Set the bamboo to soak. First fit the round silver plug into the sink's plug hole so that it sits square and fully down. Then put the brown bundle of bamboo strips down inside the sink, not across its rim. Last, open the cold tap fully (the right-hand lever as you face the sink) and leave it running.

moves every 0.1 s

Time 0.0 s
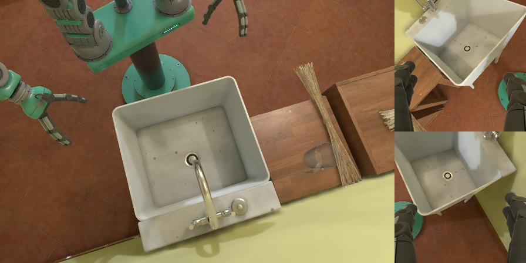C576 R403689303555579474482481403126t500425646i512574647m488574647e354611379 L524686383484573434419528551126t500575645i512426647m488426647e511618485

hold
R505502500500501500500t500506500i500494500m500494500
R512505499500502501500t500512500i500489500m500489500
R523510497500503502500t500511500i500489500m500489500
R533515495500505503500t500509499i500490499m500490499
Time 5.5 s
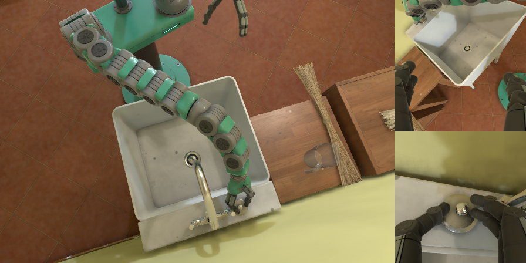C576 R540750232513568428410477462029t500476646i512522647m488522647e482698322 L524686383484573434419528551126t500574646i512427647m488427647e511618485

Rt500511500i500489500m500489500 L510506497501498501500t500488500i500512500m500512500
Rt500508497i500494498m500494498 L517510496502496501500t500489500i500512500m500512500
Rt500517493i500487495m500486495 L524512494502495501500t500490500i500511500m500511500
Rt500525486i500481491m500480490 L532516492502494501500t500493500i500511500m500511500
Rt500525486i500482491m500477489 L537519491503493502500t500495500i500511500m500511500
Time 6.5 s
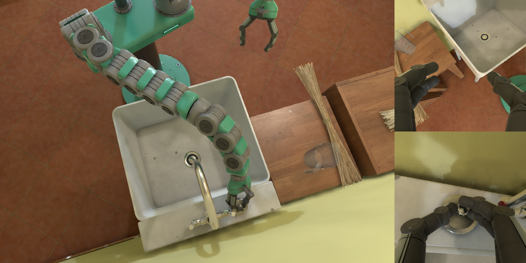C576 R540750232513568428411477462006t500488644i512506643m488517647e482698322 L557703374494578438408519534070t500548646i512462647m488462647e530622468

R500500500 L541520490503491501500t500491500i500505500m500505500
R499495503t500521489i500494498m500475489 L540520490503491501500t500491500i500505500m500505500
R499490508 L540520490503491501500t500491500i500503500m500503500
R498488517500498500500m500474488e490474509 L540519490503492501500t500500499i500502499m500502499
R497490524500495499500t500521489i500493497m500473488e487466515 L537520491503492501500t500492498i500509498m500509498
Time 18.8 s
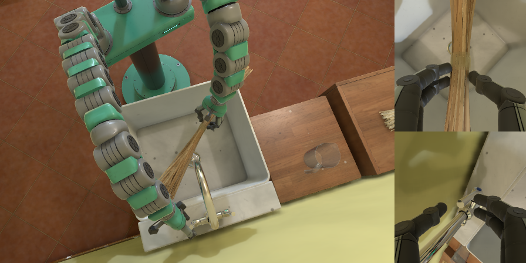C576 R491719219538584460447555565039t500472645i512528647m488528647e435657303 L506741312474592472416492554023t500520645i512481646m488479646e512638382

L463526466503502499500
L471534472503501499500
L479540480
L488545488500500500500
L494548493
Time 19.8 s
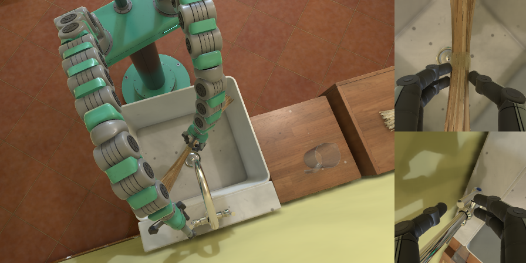C576 R491719219538584460447555565039t500472645i512528647m488528647e435657303 L493786299472592474417491556023t500520645i512480646m488479646e506670358

L501546503494499503500
L502545502494500503500
L501545502494500503500
L501545502494500503500
L501543502494500503500
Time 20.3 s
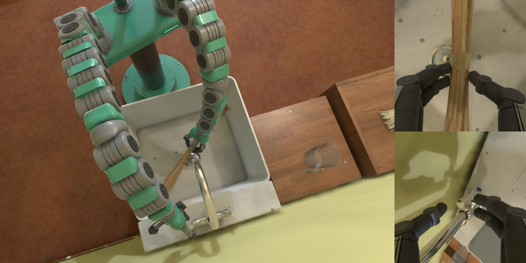C576 R491719219538584460447555565039t500472645i512528647m488528647e435657303 L493809300466587465418491556023t500520644i512480646m488479646e514692358

L502539502495500502500
L501532503497499501500
L501525501
L501522500499500500500
L501520500
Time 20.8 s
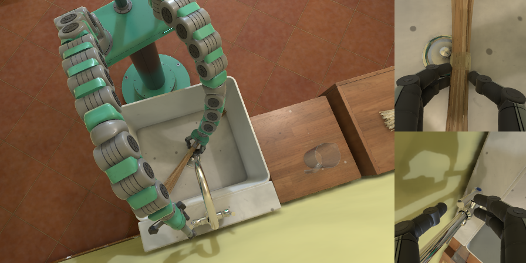C576 R491719219538584461447555565039t500472645i512528647m488528647e435657303 L494824300464585462418491557023t500520644i512480646m488479646e514709359

L500516501
L499510500
hold
L500500500
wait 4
L500500501
hold
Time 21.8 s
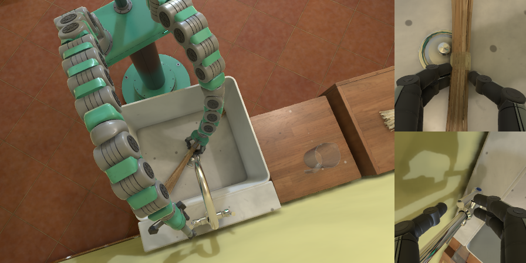C576 R491719219538584461447555565039t500472645i512528647m488528647e435657303 L494828301465585462418492556023t500520644i512480646m488479646e512713358

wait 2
Lt500486495i500512496m500513496
Lt500499500i500501500m500501500
Lt500501500i500499500m500499500
Lt500501500i500499500m500499500
L500501500t500502500i500498500m500498500
Lt500502500i500498500m500498500
Lt500509500i500490500m500492500
Lt500510500i500488499m500491499
Li500491500m500493500
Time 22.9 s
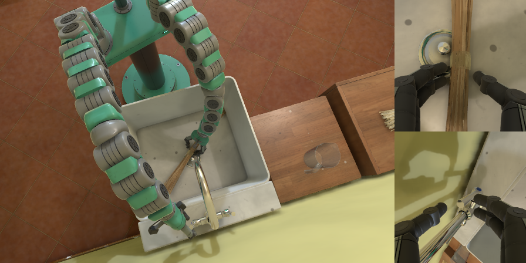C576 R491719219538584461447555565039t500472645i512528647m488528647e435657303 L494828301465585462418491557042t500529645i512471647m488471647e512713359

Lt500504500i500496500m500496500
Lt500502500
hold
R500504499
R501512498
R501520498 L500496500
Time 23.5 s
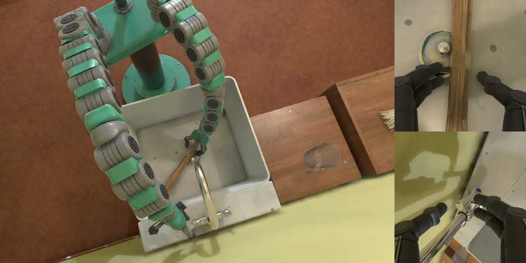C576 R491721218538584460447555565039t500472645i512528647m488528647e435658302 L494828301465585462418491557050t500534645i512467647m488467647e512713358

R501526499 L500490500
R498523505499501500500 L500480500
R496514514496500499500 L500471500
R494507523494500498500 L501463502
R493507528493500498500t500503500 L503457504
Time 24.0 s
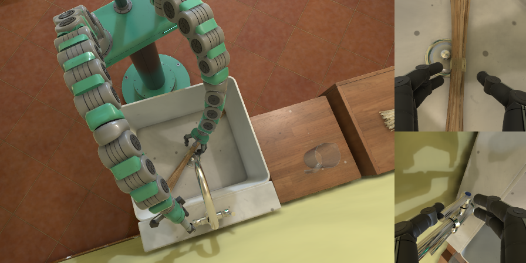C576 R489730222539581456448559562043t500467646i512528647m488528647e434656307 L494816301465585461418492556050t500534645i512467647m488467647e516703360

R493511528492500498500t500505500 L504452506500499500500
R493516527491499498500t500506500 L504450510501498500500
R493520524491500498500t500508500 L507449513501496499500
R494523521491500498500t500509499 L509451517501495498500
R495525518492500498500t500510499 L511450517501495498500
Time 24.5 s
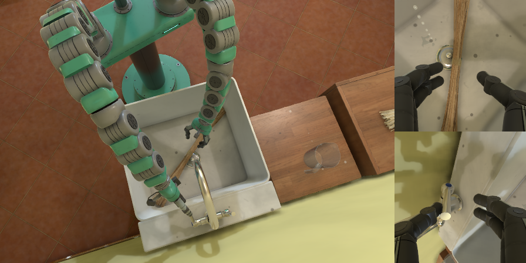C576 R486737234543571444451570552045t500466646i512528647m488528647e430651318 L497791307469586459415494552050t500534645i512467647m488467647e521678369

R497523513494500498500t500511498 L510452519502495499500
R498520508496500499500t500511498 L511451519501495498500
R499518506498499500500t500511498 L510452520501495498500
R499515504t500512498 L509452519501495499500
R499510503t500512497 L510451518501495499500
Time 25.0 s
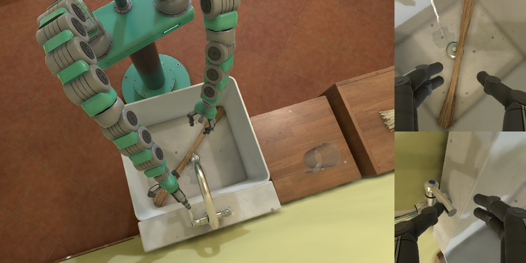C576 R485745238545566439453575546044t500466646i512528647m488528647e426657317 L503766317476587458410497543050t500534645i512467647m488467647e517653383

R499505502500500501500t500514497 L510452519501496498500
R500498501t500517497 L509452519501496498500
R499489502t500519496 L509453518501495499500
R496478504t500518496 L508456516501495499500
R490469505502500500500t500514496 L507464513501497499500
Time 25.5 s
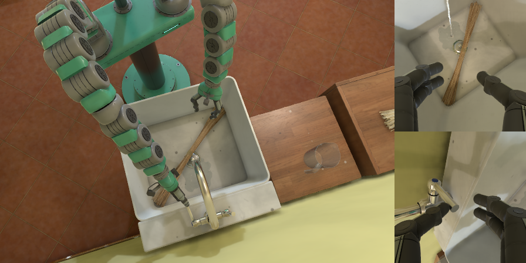C576 R485741239544566439453575546032t500479644i512528647m488528647e426653320 L508742327483589457406499535050t500534645i512467647m488467647e509634398

R481464507505500501500t500499500 L505473509501498499500
R473465509507500502500t500491503 L503482506
R470469509508500503500t500489503e477471512 L501492503501499500500
R473476508507500502500t500492502
R479483506505500502500
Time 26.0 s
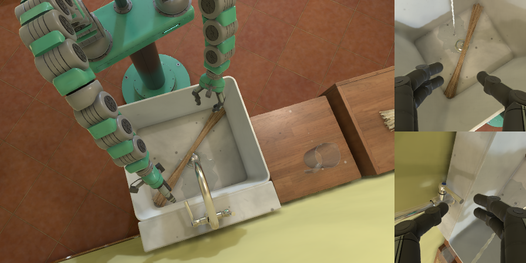C576 R473726244542573446451568554038t500473645i512528647m488528647e416639326 L510734329485589457405500533050t500534645i512467647m488467647e505628402

R486488503504500501500t500498500
R494494501
hold
hold
R500501500
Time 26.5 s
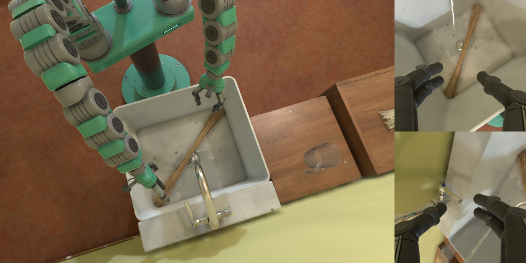C576 R469723245542575449450566556040t500471646i512528647m488528647e414636327 L510734329485589457405500533050t500534645i512467647m488467647e505628402

hold
hold
hold
hold
hold
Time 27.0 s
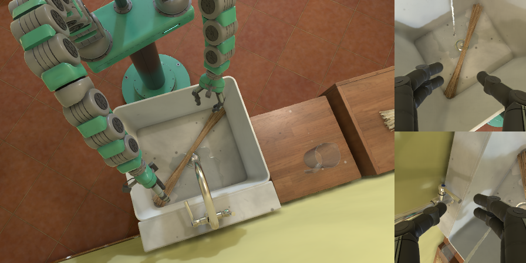C576 R469723245542575449450566556040t500471646i512528647m488528647e414636327 L510734329485589457406500533050t500534645i512467647m488467647e505628402

hold
hold
hold
hold
hold
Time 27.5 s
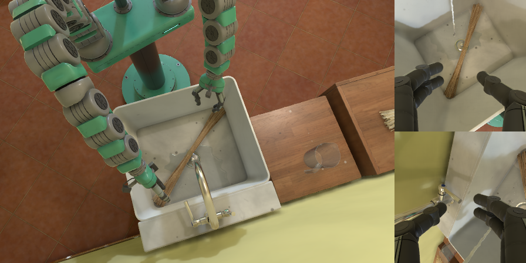C576 R469723245542575449450566556040t500471646i512528647m488528647e414636327 L510734329485589457406500533050t500534645i512467647m488467647e505628402

hold
hold
hold
hold
hold
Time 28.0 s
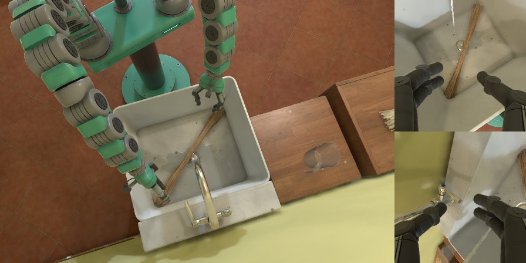C576 R469723245542575449450566556040t500471646i512528647m488528647e414636327 L510734329485589457406500533050t500534645i512467647m488467647e505628402

hold
hold
hold
hold
hold
